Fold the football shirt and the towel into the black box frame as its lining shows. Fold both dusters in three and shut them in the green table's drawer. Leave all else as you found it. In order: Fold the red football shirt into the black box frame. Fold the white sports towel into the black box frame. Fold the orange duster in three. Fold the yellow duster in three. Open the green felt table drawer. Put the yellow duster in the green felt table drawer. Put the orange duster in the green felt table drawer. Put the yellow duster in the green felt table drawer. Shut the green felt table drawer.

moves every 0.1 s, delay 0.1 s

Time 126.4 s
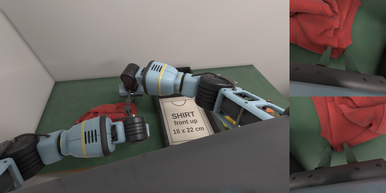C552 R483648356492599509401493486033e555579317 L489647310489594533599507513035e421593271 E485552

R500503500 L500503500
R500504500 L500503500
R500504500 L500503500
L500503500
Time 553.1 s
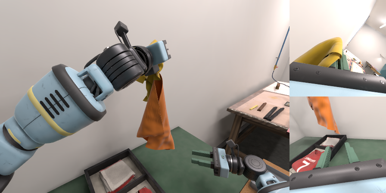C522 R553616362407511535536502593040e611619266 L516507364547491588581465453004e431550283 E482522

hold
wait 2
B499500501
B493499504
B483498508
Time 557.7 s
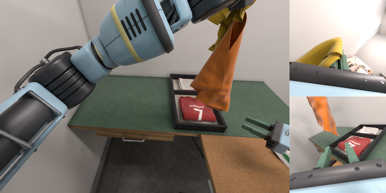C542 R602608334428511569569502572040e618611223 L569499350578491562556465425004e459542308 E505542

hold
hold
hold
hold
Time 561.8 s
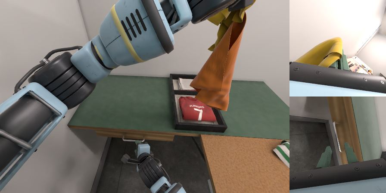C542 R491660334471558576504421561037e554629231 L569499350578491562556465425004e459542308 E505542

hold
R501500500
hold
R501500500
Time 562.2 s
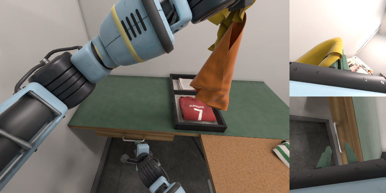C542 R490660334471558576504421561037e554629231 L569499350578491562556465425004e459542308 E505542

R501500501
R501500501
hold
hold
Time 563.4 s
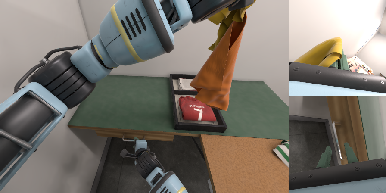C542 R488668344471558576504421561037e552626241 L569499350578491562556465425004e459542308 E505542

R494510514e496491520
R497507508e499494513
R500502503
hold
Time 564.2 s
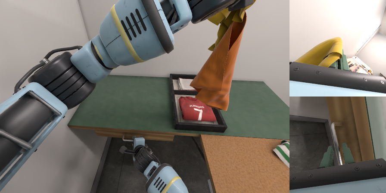C542 R486672349471558576504421562012e550623249 L569499350578491562556465425004e459542308 E505542

hold
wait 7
R500500498
R500500496
R500500493
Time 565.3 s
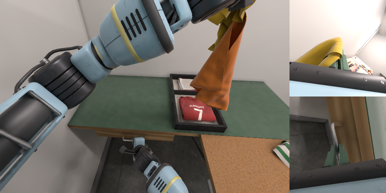C542 R486672349471558576503421561010e550623249 L569499350578491562556465425004e459542308 E505542

R499500490
R499500487
R499500484
R499500481
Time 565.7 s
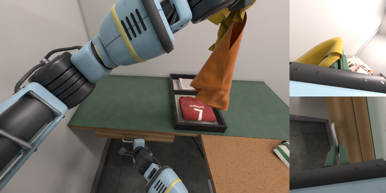C542 R486672346471558576503421561010e551624245 L569499350578491562556465425004e459542308 E505542

R499500480
R498500478
R498500477
R498500476
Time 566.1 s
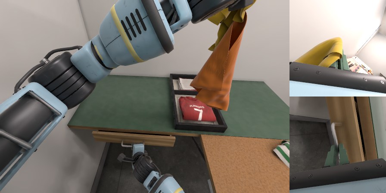C542 R485672338471558576503421561010e552627238 L569499350578491562556465425004e459542308 E505542

R498500476
R498500475e506505481
R498500475e509504484
R498500475e510504486
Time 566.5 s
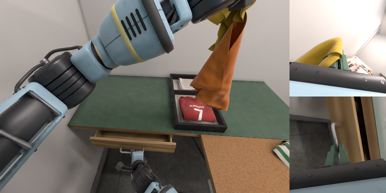C542 R484672329471558576503421561010e554628231 L569499350578491562556465425004e459542308 E505542

R498500476e510503487
R498500476e510503488
R498500475e510502488
R498499475e510502488
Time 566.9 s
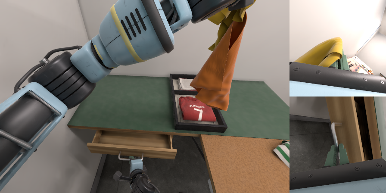C542 R484672322471558576503421561010e557629228 L569499350578491562556465425004e459542308 E505542

R498499476
R498499478e508501489
R499499479
R499499481
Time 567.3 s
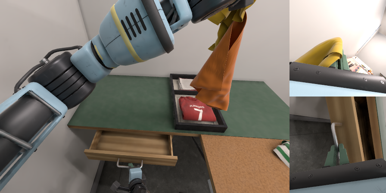C542 R483672312471558576503421561010e561630223 L569499350578491562556465425004e459542308 E505542

R499499483
R499499486
hold
hold
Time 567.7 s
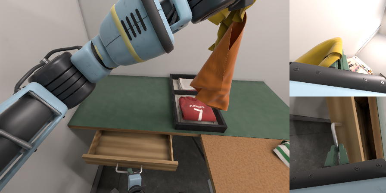C542 R483672308471558576503421561010e561630220 L569499350578491562556465425004e459542308 E505542

hold
hold
Re506500504
Re513500515
Re517499523
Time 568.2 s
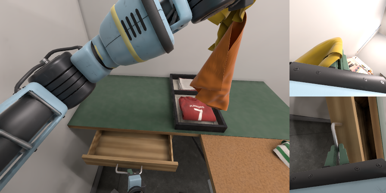C542 R483672307471558576503421561010e562630221 L569499350578491562556465425004e459542308 E505542

Re517497526
R499499497e515495527
Re514494528
Re512493529
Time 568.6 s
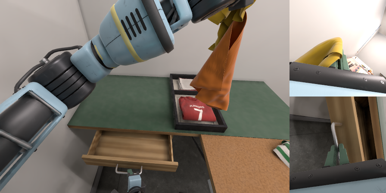C542 R483672307471558576503421561010e569628235 L569499350578491562556465425004e459542308 E505542

R499499497e510492528
R499499495e507494517
R499499493e503498504
R498499490e502501497
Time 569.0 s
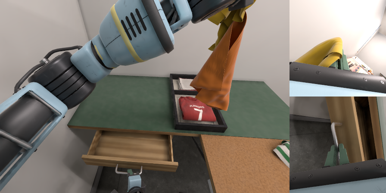C542 R483672307471558576503421561010e572626243 L569499350578491562556465425004e459542308 E505542

R498499489
R498499489
R498499490
R498499490
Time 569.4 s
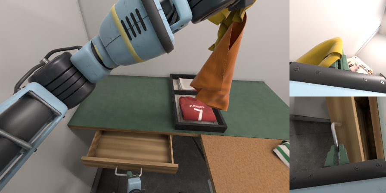C542 R483672304471558576503421561010e572626242 L569499350578491562556465425004e459542308 E505542

R498499489
R498499489
R498499489
R498499489
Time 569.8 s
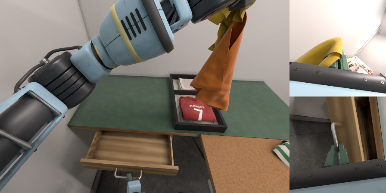C542 R483672302471558576503421561010e572627241 L569499350578491562556465425004e459542308 E505542

R498499489
R498499490
R498499490
R498499489
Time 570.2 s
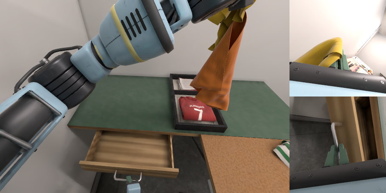C542 R483672300471558576503421561010e572627239 L569499350578491562556465425004e459542308 E505542

R498499489
R498499490
R498499490
R498498489
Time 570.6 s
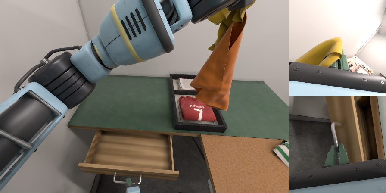C542 R483672297471558576503421561010e572628237 L569499350578491562556465425004e459542308 E505542

R498498489
R498498490
R498498489
R498498489
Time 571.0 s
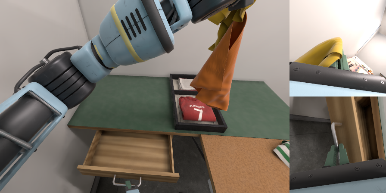C542 R482672295471558576503421561010e573628236 L569499350578491562556465425004e459542308 E505542

R498498489
R498498490
R498498489
R498498489
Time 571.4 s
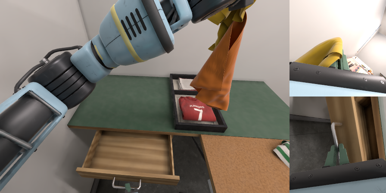C542 R482672292471558576503421561010e573628234 L569499350578491562556465425004e459542308 E505542

R498498489
R498498490
R498498490e501500498
R498498489
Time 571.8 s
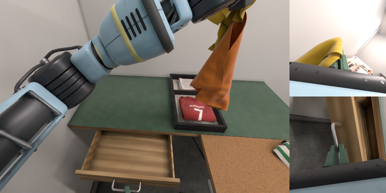C542 R482672290471558576503421561010e573628233 L569499350578491562556465425004e459542308 E505542

R498498489
R498498489
R498498489
R498498490
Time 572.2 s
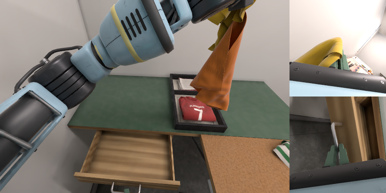C542 R482673287471558576503421561010e573629232 L569499350578491562556465425004e459542308 E505542

R498498490
R498498489
R498498489
R498498489
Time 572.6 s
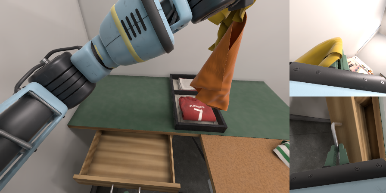C542 R482673285471558576503421561010e573629231 L569499350578491562556465425004e459542308 E505542

R498498490
R498498490
R498498489e501500499
R498498489e501500501
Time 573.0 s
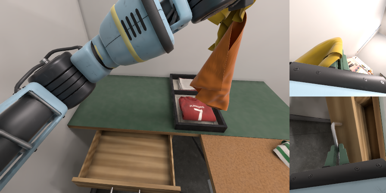C542 R481673282471558576503421561010e573629230 L569499350578491562556465425004e459542308 E505542

R498498490e501500500
R498498490e501500500
R498498489e501500500
R498498489e501500499
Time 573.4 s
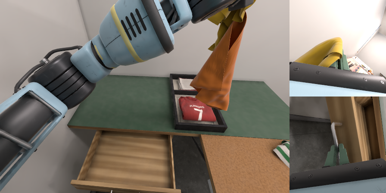C542 R481673280471558576503421561010e573629230 L569499350578491562556465425004e459542308 E505542

R498498490e501500499
R499498492e501500499
hold
R499498495
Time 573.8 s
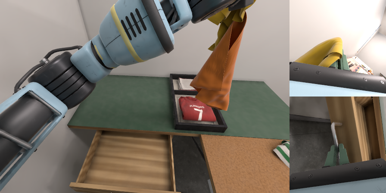C542 R481673278471558576503421561010e573629231 L569499350578491562556465425004e459542308 E505542

hold
R500500499500500500500
hold
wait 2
R500500500
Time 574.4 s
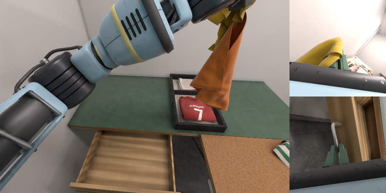C542 R481673278471558576503421561010e573629231 L569499350578491562556465425004e459542308 E505542

hold
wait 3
R500500500500500500510 L496496500
R500500500500500500520 L492493500
L490492501
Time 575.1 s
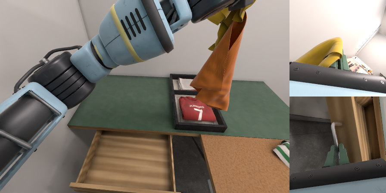C542 R481673278471558576503421561022e573629231 L568498350578491562556465425004e458541309 E505542

R500500499499500500500 L490492501
R501497496493501501500 L491492500
R501495492487502502500 L491492500
R501495491484502501500 L491492500
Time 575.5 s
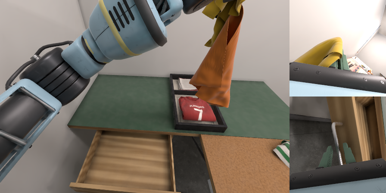C542 R482672277472563572504426567030e574629231 L564495350578491562556465425004e454539309 E505542

R502494492484502500503 L490492500
R502486495487501500500 L490492501
R502479497491501499500 L491492501
R503476499493501499500e497499507 L491492500
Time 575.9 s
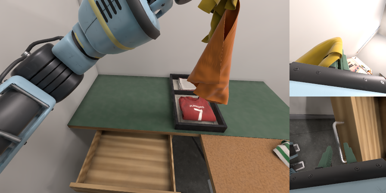C542 R482667274473577558506441581033e573629231 L559491350578491562556465425004e451538309 E505542

R505476501494501500500e499499508 L491492500
R513475511498502504500e512497507 L490492501
R521475522502504509500 L491492501
R525475527504504512500 L492492500
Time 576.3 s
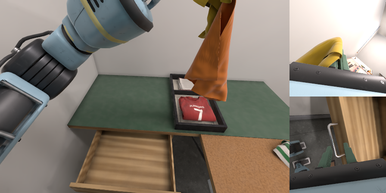C542 R487656277472579554510446584033e579628234 L555488350578491562556465425004e448536310 E505542

R526475528505503512500 L492493500
R525475528505503512500 L491492501
R525474528505504512500 L490492501e491492500
R525475526504504512500 L490492500
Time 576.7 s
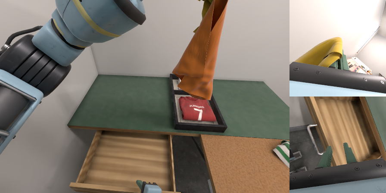C542 R498645289461569561525444579033e594623236 L552484351578491562556465425004e445533310 E505542

R525475526504504513500 L491493500
R523480524505504513500 L495495499
R522487520505504513500e528486492
R521489517505504513500e525486489
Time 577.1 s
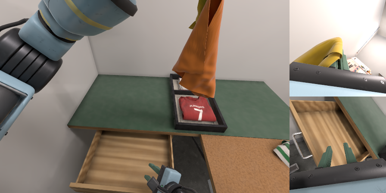C542 R508635299452557567540446574033e606617234 L549482350578491562556465425004e443532309 E505542

R520489517505504513500
R520489517505504513500
R521489517505504513500
R521489517505504513500
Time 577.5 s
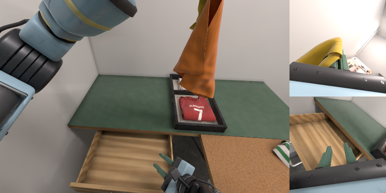C542 R517631307447542574555451568033e615613229 L549482351578491562556465425004e443532309 E505542

R521489517505504513500 L500499500
R521488517505504514500
R521488517505504514500
R522489516505504513500
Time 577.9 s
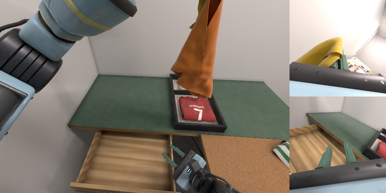C542 R526625315444525579568459561033e617612222 L549482351578491562556465425004e443532309 E505542

R522489516505504513500
R522488517505504513500
R522488517505504513500
R522489517505504513500
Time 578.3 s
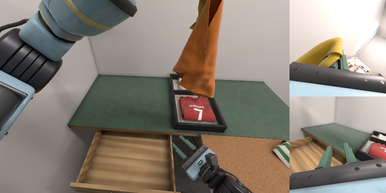C542 R536620322445508583578469554033e614615215 L549482351578491562556465425004e443532309 E505542

R522489516505504513500
R522489516505504513500
R523488517505504513500
R523489516504504514500
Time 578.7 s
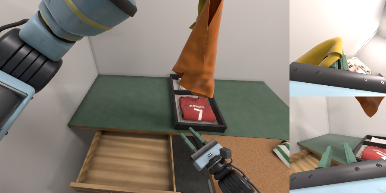C542 R545615329450492586586482548033e607619213 L549482351578491562556465425004e443532309 E505542

R523489516504504514500
R523489516505504513500
R522489515505504512500
R513494509503503508500
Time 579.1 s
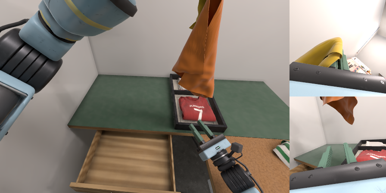C542 R554611336457478587590496544033e602622214 L549482351578491562556465425004e443532309 E505542

R504498503
hold
hold
hold
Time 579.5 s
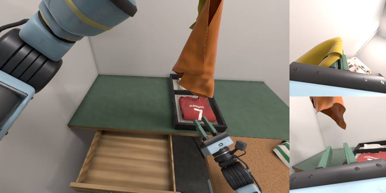C542 R557609338461473588591501541033e598623214 L549482351578491562556465425004e443532309 E505542

hold
R499500500
R498500500
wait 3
E492494
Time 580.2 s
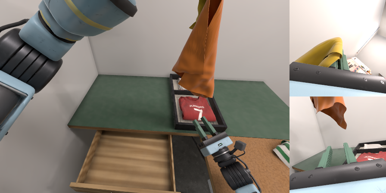C542 R557609338461473588591501541033e598623214 L549482351578491562556465425004e443532309 E505542

E470479
E446462
E433453
E444460
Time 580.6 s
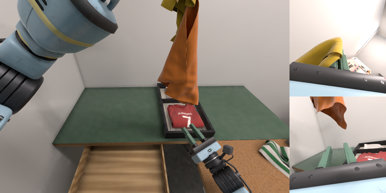C535 R536612345445473579582501557033e599626231 L526485356565491575568465436004e429535296 E495535

hold
hold
hold
hold
